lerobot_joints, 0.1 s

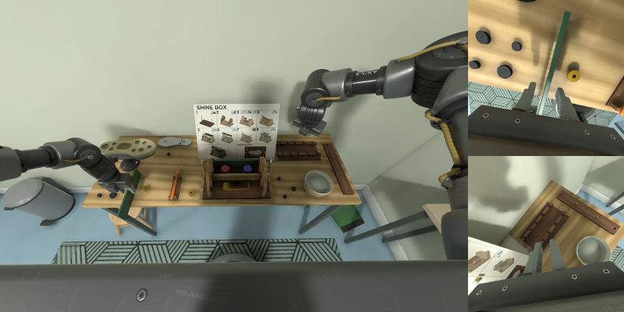R joints 101 25 -126 91 -67 -19 16, 637 -321 1044, 38 -32 -87, -64 -77 0, 16. L joints 75 56 -116 84 -51 -5 -60, 458 483 855, 0 0 -100, 2 -100 0, 40. Torso joints 872. Base. Camera 124 -1 1564, 60 -1 -80, -1 -100 0
{"right_j1.pos": 101.3, "right_j2.pos": 25.0, "right_j3.pos": -126.1, "right_j4.pos": 90.6, "right_j5.pos": -66.6, "right_j6.pos": -18.9, "right_j7.pos": 15.8, "right_grip.pos": 15, "left_j1.pos": 75.0, "left_j2.pos": 56.1, "left_j3.pos": -115.8, "left_j4.pos": 84.4, "left_j5.pos": -51.1, "left_j6.pos": -4.9, "left_j7.pos": -60.1, "left_grip.pos": 37, "t1.pos": 872.0, "forward.pos": 0.0, "left.pos": 0.0, "turn_left.pos": 0.0}

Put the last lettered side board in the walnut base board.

{"right_j1.pos": 101.3, "right_j2.pos": 25.0, "right_j3.pos": -126.1, "right_j4.pos": 90.6, "right_j5.pos": -66.6, "right_j6.pos": -18.9, "right_j7.pos": 15.8, "right_grip.pos": 15, "left_j1.pos": 75.0, "left_j2.pos": 56.0, "left_j3.pos": -115.8, "left_j4.pos": 84.3, "left_j5.pos": -51.1, "left_j6.pos": -4.8, "left_j7.pos": -60.2, "left_grip.pos": 0, "t1.pos": 872.0, "forward.pos": 0.1, "left.pos": 0.0, "turn_left.pos": 0.0}
